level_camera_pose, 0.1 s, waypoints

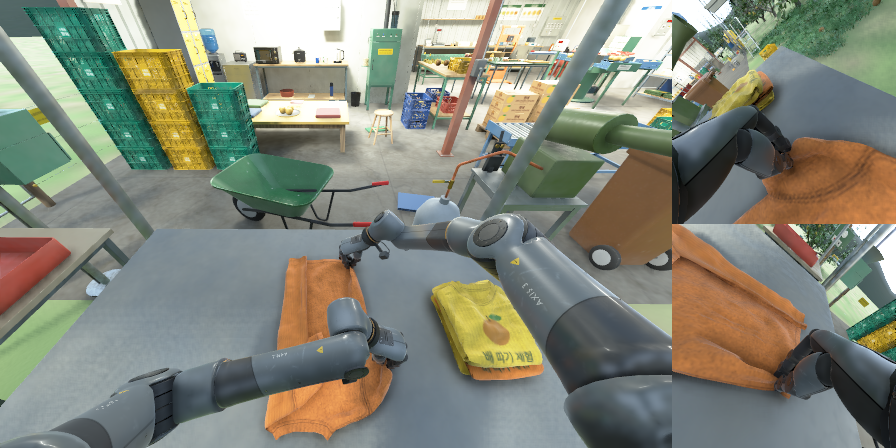R 50 649 503, 0 100 1, -99 0 15, 0, tips 16 40 125, 24 53 125, 6 51 126, -13 48 121. L 125 636 187, 0 100 0, -100 0 1, 0, tips 15 -39 124, 24 -53 126, 6 -52 125, -13 -48 121. Base. Head 0 42. Camera 671, 0 67 74, 100 0 0
R512662376500600501401500515000t500500500i500500500m500500500r500500500 L531659297500600500400500501000t500500500i500500500m500500500r500500500 B500500500 E500500

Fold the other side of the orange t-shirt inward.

R512661376500600501401500515001t507543475i498475487m500485492r500501501 L529654297500600500400500501000t508459477i498527486m500512493 B499500500
